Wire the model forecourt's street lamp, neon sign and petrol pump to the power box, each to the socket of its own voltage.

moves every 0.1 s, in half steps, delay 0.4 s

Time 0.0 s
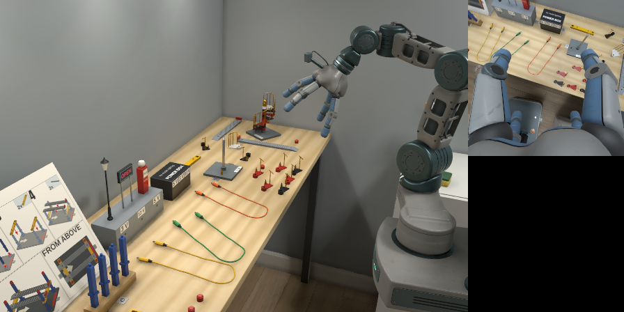C524 R555615595445584504564538567160t500407658i593500658m500593658r407500658e641569549

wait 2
R494502496502496499500
R485506493506488500500
R474512488508480499500
R467516484513474500500
R458522479516466498500
R451528471520458497500
R445532466525452498500
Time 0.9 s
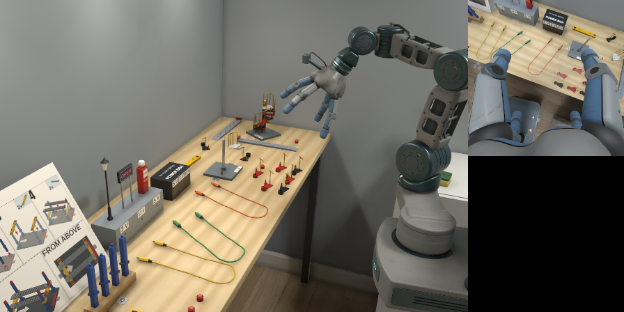C524 R553616594445584503560536571160t500407658i593500658m500593658r407500658e641569549

R443536461529446498500
R443540454531442497500
R442546451535436496500
R445550447539432497500
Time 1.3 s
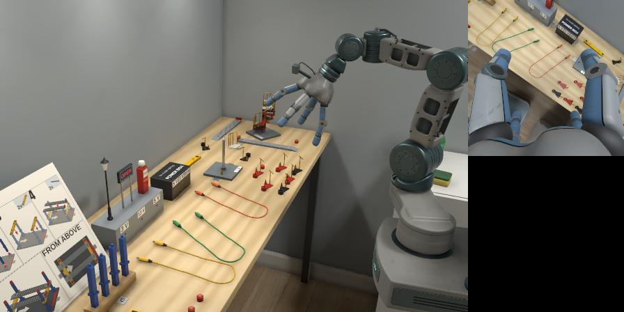C524 R543621588446584499538525589160t500407658i593500658m500593658r407500658e637569551

R450552444541430496500
R456554441543426495500
R460554442545424495500
R465554443547424494500
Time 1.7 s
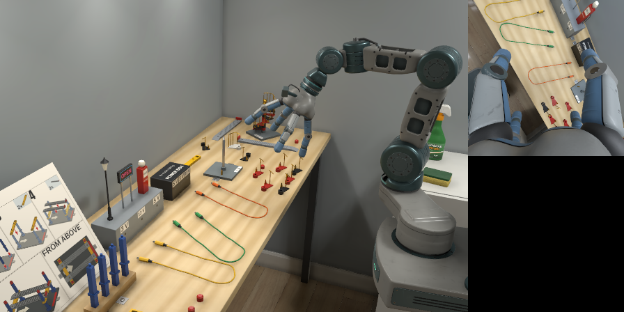C524 R531630579450586496495502600160t500407658i593500658m500593658r407500658e630569553

R472550444546424492500
R477548449546426492500
R484544455544428493500e464500489
R488538460544430493500e465500485
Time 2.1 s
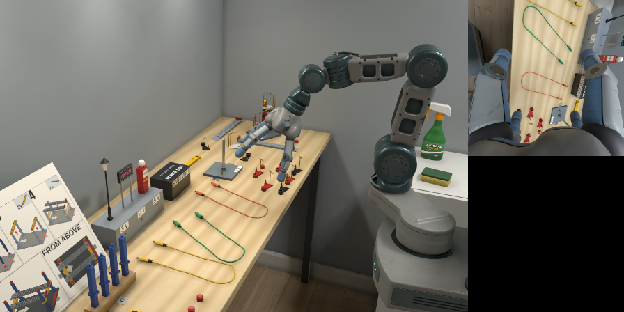C524 R522642567455589498444473578160t500407658i593500658m500593658r407500658e622569555

R489532464542436492500e467500486
R493526469537442491500e471500489
R495522474533450492500e475500490
R495518480528458494500e480500490
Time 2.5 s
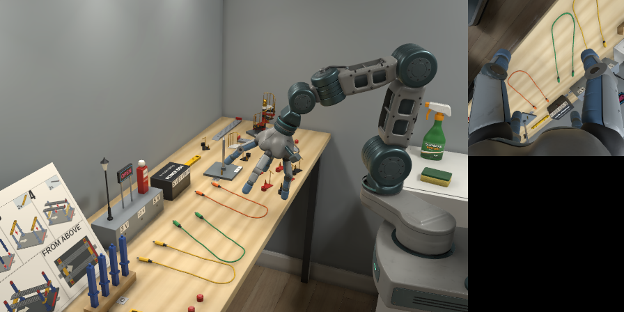C524 R518652556459591505412460526160t500407658i593500658m500593658r407500658e613568554

R496512484521466494500
R499508490518474496500
R500506494512484498500
hold
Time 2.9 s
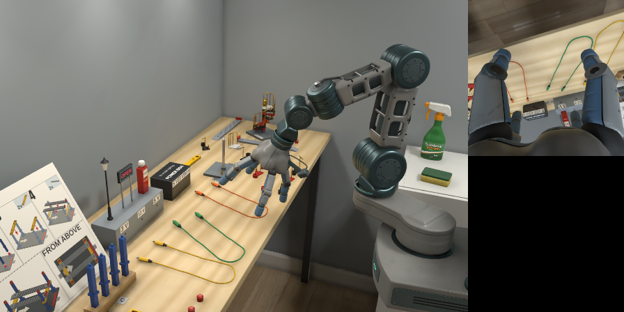C524 R516657550461591513409464478160t500407658i593500658m500593658r407500658e607568552

hold
R500500500500500500500t500501500i499500500m500499500r501500500
Rt500505500i495500500m500495500r505500500
hold
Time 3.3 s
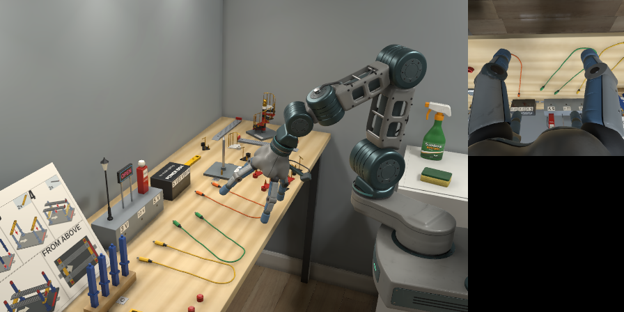C524 R516659549461591516414470460160t500407658i593500658m500593658r407500658e604568550

Rt500505500i496500500m500496500r504500500
Rt500504501i494500502m500494502r506500502
Rt500514503i479500504m500479504r521500504
Rt500505501i491500502m500491502r509500502
Rt500511502i482500503m500482503r518500503
Rt500492498i511500497m500511497r489500497
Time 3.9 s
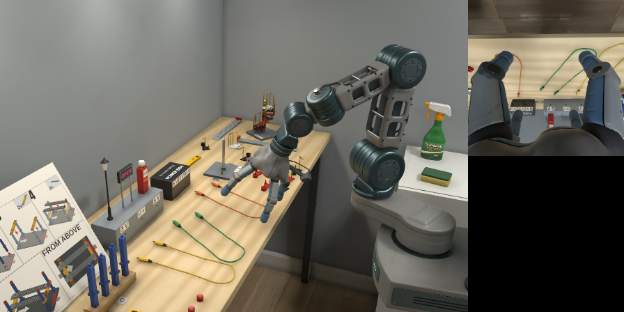C524 R516659548461591516414470460157t500412658i588500658m500588658r412500658e604568550

Rt500492498
Ri514500496m500514496r486500496
hold
hold
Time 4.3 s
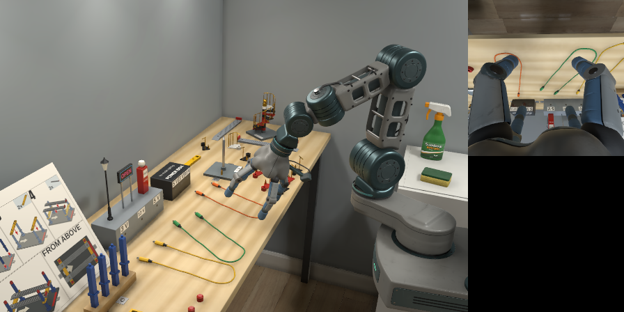C524 R516659548461591516414470460135t500421660i575500661m500575661r425500661e604568550

B501500500
B510500500
B525500500
B539500500
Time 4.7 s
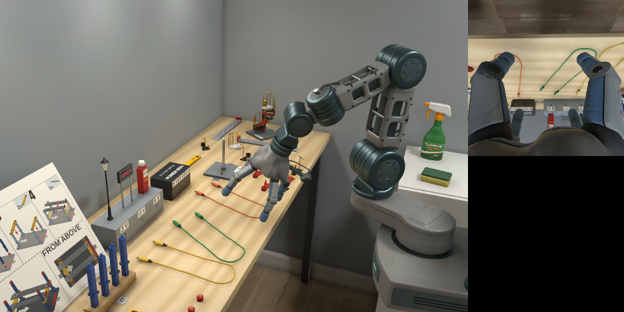C524 R516659549461591516414470460153t500413658i586500658m500586658r414500658e604568550

B548500500
B553500500
B552500500
B544500500
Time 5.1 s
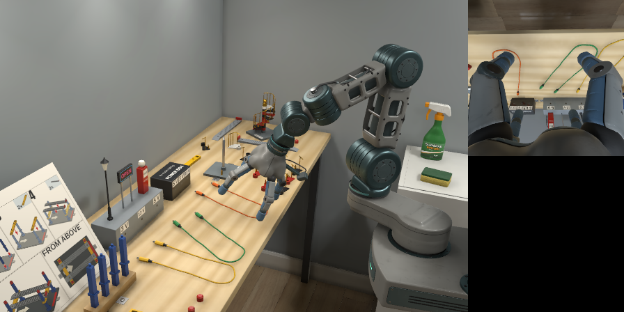C524 R511659550460590517414470460154t500413658i587500657m500587657r413500657e599568552

R502498499 B532500500
B517500500
hold
hold
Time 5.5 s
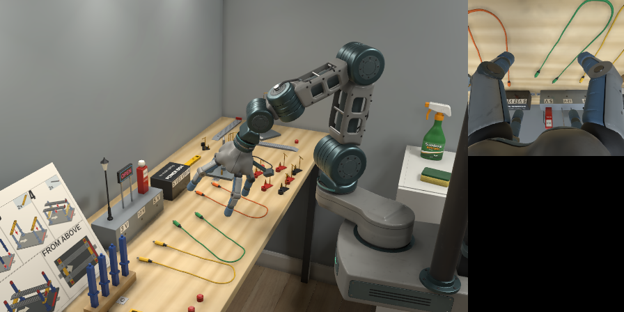C524 R489659555461591516414470460154t500413658i587500657m500587657r413500657e577568557

hold
hold
hold
R500500500t500501500i499500500m500499500r501500500
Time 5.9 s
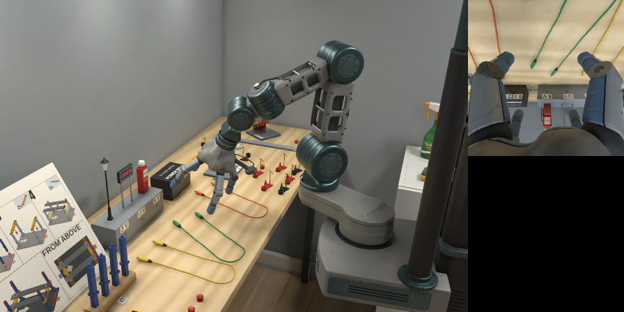C524 R480659557461591516414470460154t500413658i587500657m500587657r413500657e569568559

R495506498499504498500t500503501i494500502m500494502r506500502
R490514495498508494500t500512503i480500504m500480504r520500504
R483524493497514491500t500509500i490500500m500490500r510500500
R478532491494518489500t500508498i493500498m500493498r507500498
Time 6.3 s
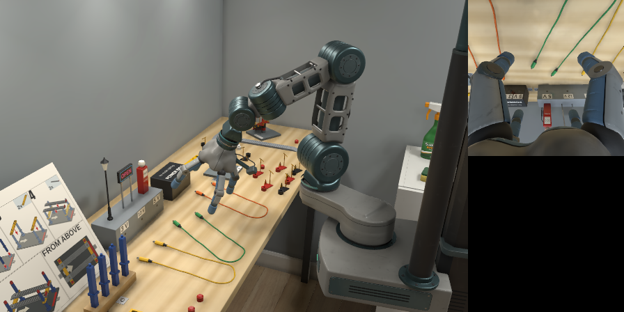C524 R481659557461591516414470460154t500413658i587500657m500587657r413500657e569568559

R471542489491522486500t500505498i497500497m500497497r503500497
R466548489489526483500t500509499i493500499m500493499r507500499
R464550488488528483500t500512500i489500500m500489500r511500500
R466548487488528485500t500512500i488500500m500488500r512500500
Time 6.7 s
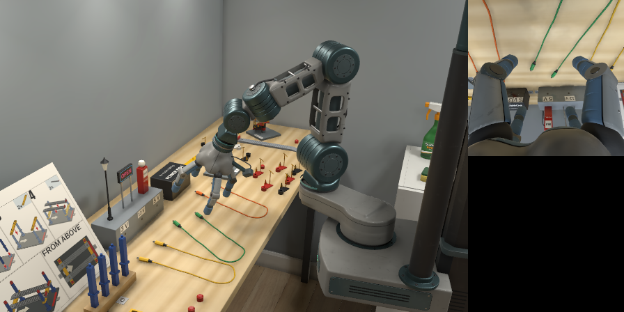C524 R479662557465592517410473465132t500422660i574500660m500574660r426500660e563568557

R471542489490524489500t500512500i489500500m500489500r511500500
R475534490490518491500t500512500i489500500m500489500r511500500
R483524493494512494500t500512500i488500500m500488500r512500500
R490516497496508495500t500512500i488500500m500488500r512500500
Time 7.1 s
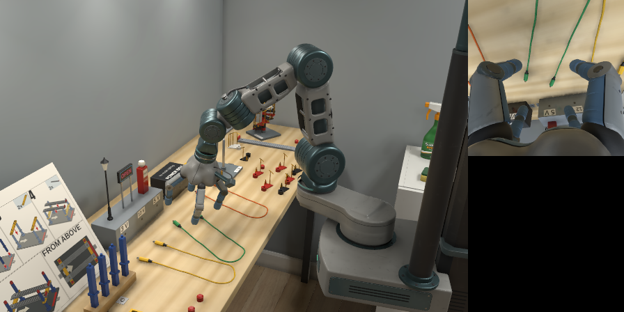C524 R472672554480597515403482484117t500432658i568500658m500568658r432500658e545570552

R495508498497504499500t500512500i488500500m500488500r512500500
R497502499498502501500t500512500i488500500m500488500r512500500
Rt500512500i487500500m500487500r513500500
Rt500506499i490500498m500490498r510500498
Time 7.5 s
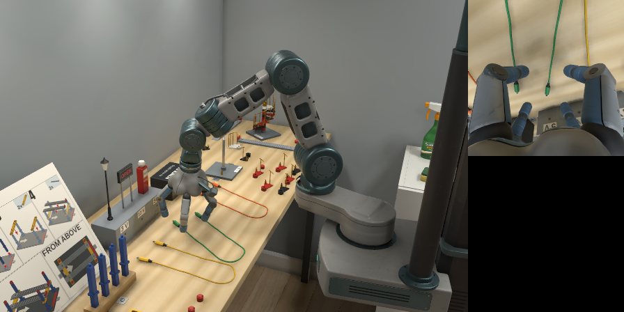C524 R467679552489599511401489499089t500447658i555500658m500555658r445500658e533573550

Rt500516495i476500492m500476492r524500492
Rt500505499i493500498m500493498r507500498
Rt500512496i483500494m500483494r517500494
Rt500493503i509500504m500509504r491500504
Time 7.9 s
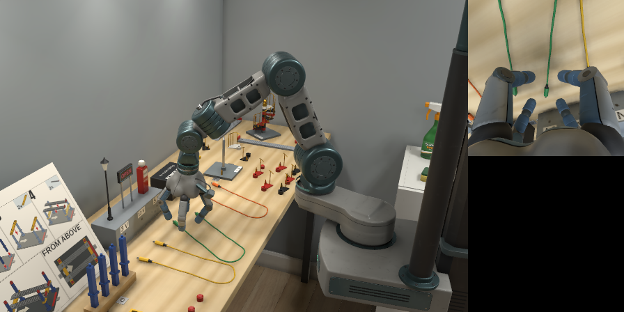C524 R467680552490599510401490502061t500461658i541500658m500541658r459500658e531574550

hold
hold
Rt500497501
hold
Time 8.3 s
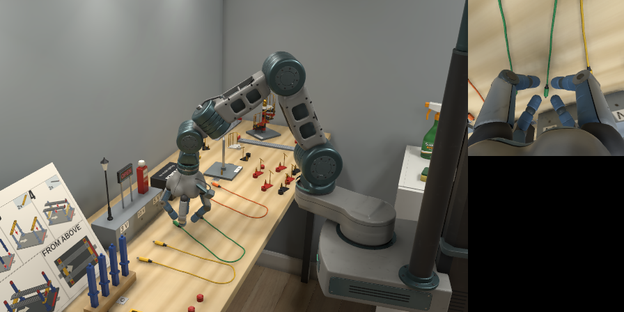C524 R467680552490599510401490502035t500472655i526500654m500526654r474500654e531574550

hold
hold
hold
hold
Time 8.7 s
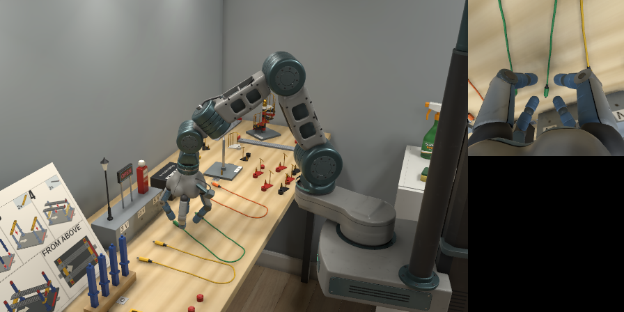C524 R467680552490599510401490502050t500465658i534500657m500534657r466500657e531574550

R497506503497502497500t500512500i489500500m500489500r511500500
R493512505496506495500t500508497i489500496m500489496r511500496
R490518508494508494500t500504500i496500500m500496500r504500500
R488520508491508493500t500504500i496500500m500496500r504500500
R492520507492506494500t500502502i499500502m500499502r501500502
R495520504494504496500t500504500i497500501m500497501r503500501
R498516501497502497500t500507497i490500496m500490496r510500496
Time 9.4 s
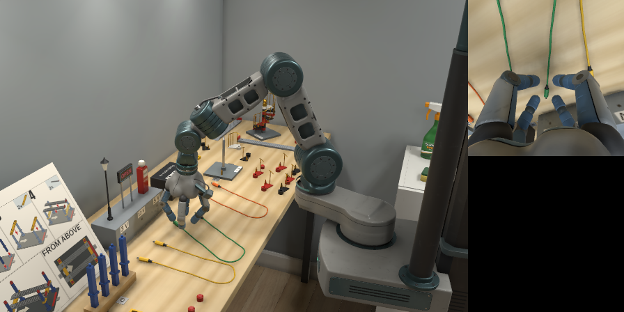C524 R466682552492599509400492504036t500473657i528500657m500528657r472500657e529575550

R498514501t500517491i475500487m500475487r525500487
Rt500504498i493500497m500493497r507500497
R500502500t500506498i490500496m500490496r510500496
Rt500490506i513500507m500510505r490500505
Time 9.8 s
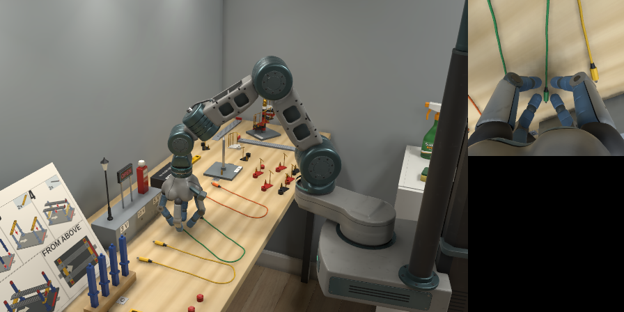C524 R464686553497600504400496508031t500475658i525500657m500525657r475500657e524578552

Rt500492504m500512506r488500506
Rm500513506r487500506
Rm500507503r494500502
Rm500501500r500500499
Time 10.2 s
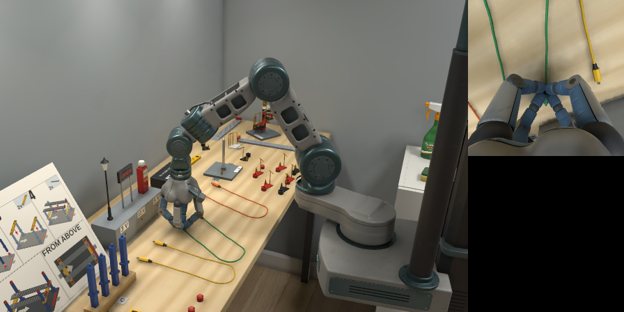C524 R464688553498600503400497509011t500485653i511500652m500515653r485500653e523579552

Rm500499499r502500499
Rt500504500i496500500m500493499r507500499
hold
Rt500505500i495500500m500494499
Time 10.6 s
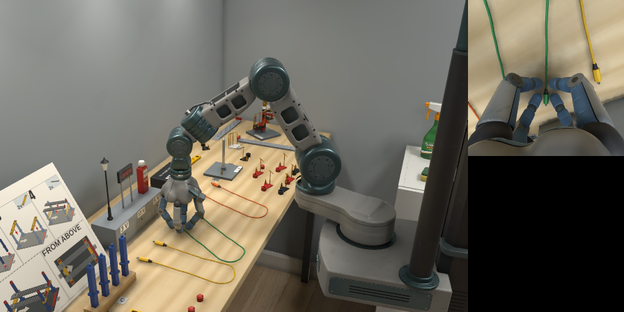C524 R464688553498600503400497509028t500477657i522500657m500525659r475500659e523579552

Rt500505500i495500500m500494500r505500500
Rt500505500i495500500m500494500r505500500
R500502500t500505500i495500500m500500499r500500499
Rt500505500i495500500m500501499r499500499
Rt500505500i495500500m500501499
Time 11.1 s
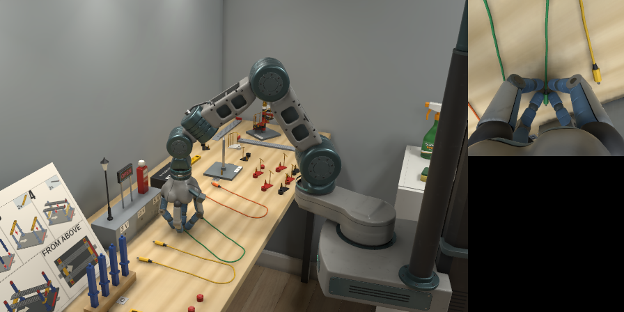C524 R464688553498600503400497509019t500481657i518500657m500519658r481500658e523579552

Rt500505500i495500500
Rt500506500i495500500
Rt500507499i494500499
Rt500508499i492500499
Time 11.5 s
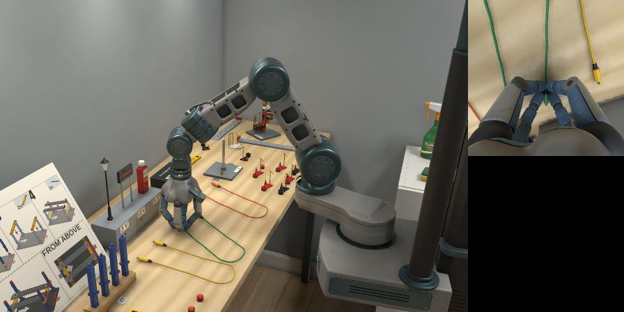C524 R464688553498600503400497509012t500487657i513500657m500518658r481500658e523579552

Rt500509498i491500498
Rt500504498i491500498
Rt500514492i482500490m500486494r513500494
Rt500523486i469500479m500473485r526500486
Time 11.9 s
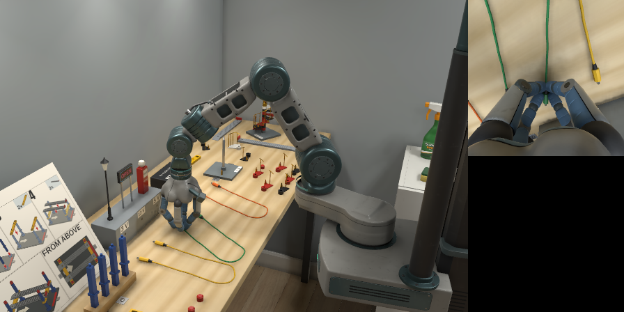C524 R464687553498600503400498509010t500489659i511500659m500519658r481500657e523579552

Rt500530480i460500468m500466477r534500478
Rr530500479
Ri461500469
hold
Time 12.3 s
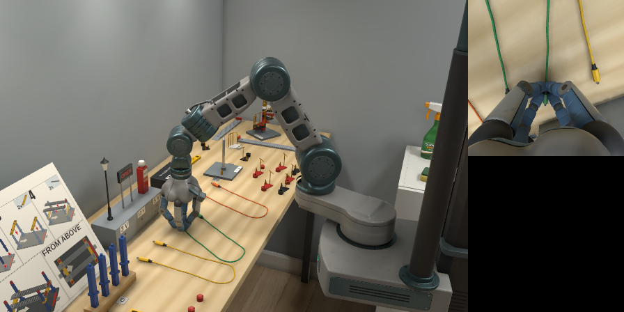C524 R464687553498600503400498509008t500490660i510500660m500517657r482500657e523578552

hold
R499492504
R498478505500498500500
R495466510500490500500
R492466518500482500500
